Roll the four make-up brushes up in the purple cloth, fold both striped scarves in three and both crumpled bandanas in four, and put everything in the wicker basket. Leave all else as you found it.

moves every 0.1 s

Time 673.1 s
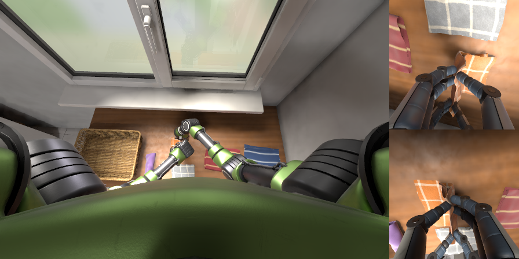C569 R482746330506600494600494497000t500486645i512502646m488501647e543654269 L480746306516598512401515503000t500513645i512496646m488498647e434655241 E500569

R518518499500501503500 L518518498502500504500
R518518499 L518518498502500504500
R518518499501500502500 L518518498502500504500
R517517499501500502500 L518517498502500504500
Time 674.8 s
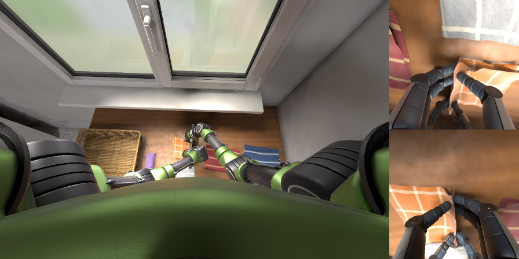C569 R496759330500600495600500497013t500482644i512513646m488511646e546655269 L494759306505598517400505503013t500517644i512487646m488488646e448656255 E500569

R509500498t500482502i500523501m500525501 L510500499t500519502i500477501m500475501
R509500498i500513500m500514500 L509500499t500510501i500488500m500486500
R510500499t500497500i500506500 L510500499i500495500
R510500499 L510500499
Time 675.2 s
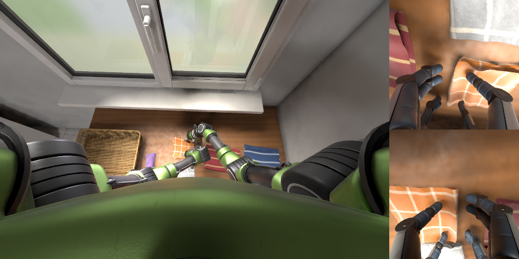C569 R499759330500600494600500497044t500469645i512530646m488530646e548655268 L497759306505598517400505503044t500531646i512471646m488471646e450656257 E500569

R510499499 L510499499
R510499499 L509499499
R509499499 L510499500
R509500498 L509499499
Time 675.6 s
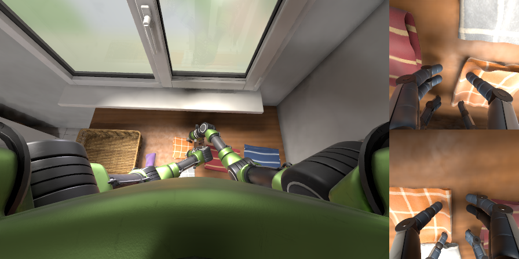C569 R502759330500600494600500497044t500469645i512530646m488530646e549655266 L500759305505598517400505503044t500531646i512470647m488470646e453656258 E500569

R508499499 L508499499
R508498499 L508498499
R507496500 L508496499501500500500
R506494500 L507494498
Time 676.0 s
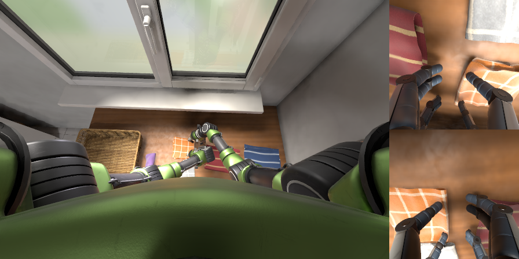C569 R504758329500600494600500497044t500469645i512530646m488530646e550655265 L503758305505598517400505503044t500531646i512470647m488470646e455656259 E500569

R505492500 L505492497502500500500
R505491501 L503491497
R504491500 L501492497502500499500
R502491501 L501492498
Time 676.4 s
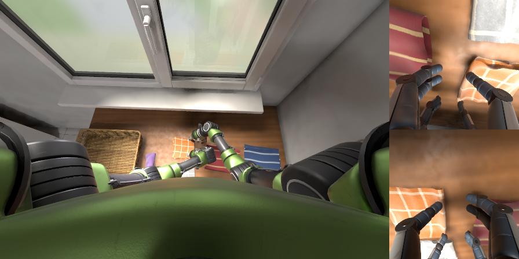C569 R506756330500600494600500497044t500469645i512530646m488530646e551656263 L504756305506598519400505503044t500531646i512470647m488470646e454656258 E500569

R501492500 L499492497501500499500
R501491501 L499491497501500498500
R502491501 L498491497
R501490501 L498490497502500498500
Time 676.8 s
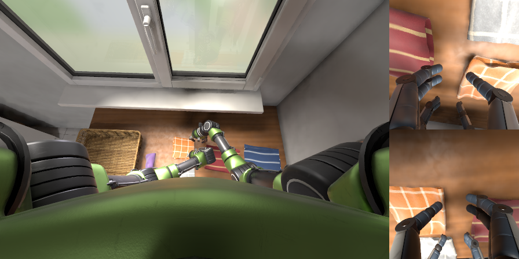C569 R507752331500600494600500497044t500469645i512530646m488530646e551656262 L504752304508598520400507503044t500531646i512470647m488470646e451656256 E500569

R501491500 L498490496
R501491500 L497491496502500499500
L498494497
R500496500
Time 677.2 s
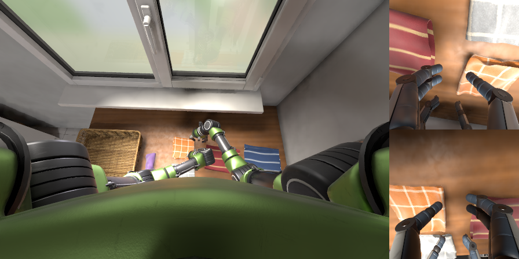C569 R507750331500600494600500497044t500469645i512530646m488530646e552656261 L503750303509597522400508503044t500531646i512470647m488470646e448656255 E500569

L499499499
hold
hold
hold
R504499498501498500500 L499499498500497499500t500508500i500491500m500492500
